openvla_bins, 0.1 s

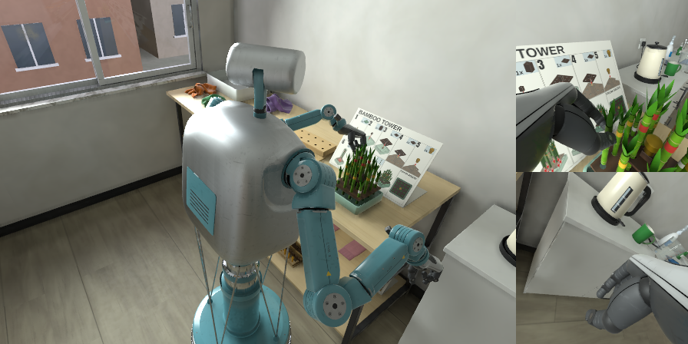R 495 333 977, -2 82 57, 100 0 4, 13, tips 15 27 124, 15 67 125, 7 44 74. L 433 -79 1356, 13 98 -16, -98 10 -18, 1, tips 16 -35 124, 16 -57 125, 7 -45 63. Base. Camera 879, 2 -82 -57

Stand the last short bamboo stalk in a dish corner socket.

128 128 128 128 128 128 35 128 128 128 128 128 128 128 128 128 128 129 128 128 128 128 0 128 128 128 128 128 128 128 128 128 128 128 128
